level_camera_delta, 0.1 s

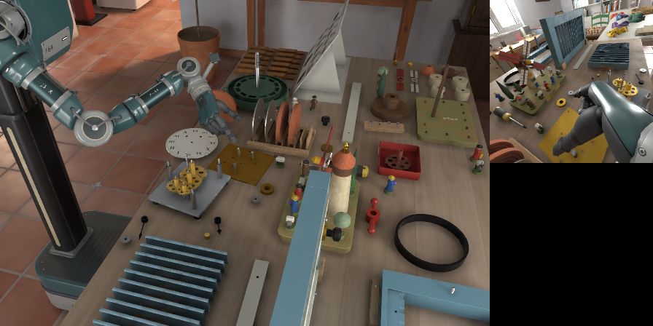R -39 687 1035, 73 67 -12, -14 -2 -99, 71, tips 15 -12 123, 15 103 125, 6 44 74, -10 41 66, -22 39 59. Base. Camera 1622, -1 62 79, 100 2 0

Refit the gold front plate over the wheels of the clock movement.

R499549501501502500501t500500500i501503499m500500500r500500500l500500500 B500500500
